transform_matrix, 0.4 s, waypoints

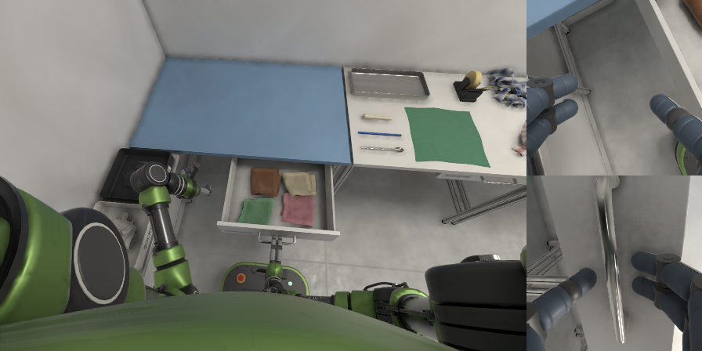R 274 -27 715, 98 0 -19, 19 0 98, 28, tips 0 -23 146, 12 22 147, -12 22 147. L 434 280 868, 56 0 -83, -41 -87 -28, 59, tips 0 39 145, 12 -38 147, -12 -38 147. Base. Head 6 63. Camera 94 7 1633, 45 5 -89, 10 -99 0
right matrix: 0.001 0.192 0.981 0.274 1.000 -0.003 0.000 -0.027 0.003 0.981 -0.192 0.715; gripper: 0.028; thumb: 0.000 -0.023 0.146; index: 0.012 0.022 0.147; middle: -0.012 0.022 0.147
left matrix: 0.721 -0.407 0.561 0.434 -0.494 -0.869 0.004 0.280 0.486 -0.280 -0.828 0.868; gripper: 0.059; thumb: 0.000 0.039 0.145; index: 0.012 -0.038 0.147; middle: -0.012 -0.038 0.147
base: 0.000 0.000 0.000
head: 0.101 1.100

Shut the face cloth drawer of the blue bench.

right matrix: 0.000 0.192 0.981 0.274 1.000 -0.004 0.000 -0.026 0.004 0.981 -0.192 0.715; gripper: 0.015; thumb: 0.000 -0.015 0.146; index: 0.012 0.015 0.147; middle: -0.012 0.015 0.147
left matrix: 0.721 -0.407 0.561 0.435 -0.494 -0.869 0.005 0.280 0.486 -0.281 -0.828 0.868; gripper: 0.060
head: 0.103 1.100
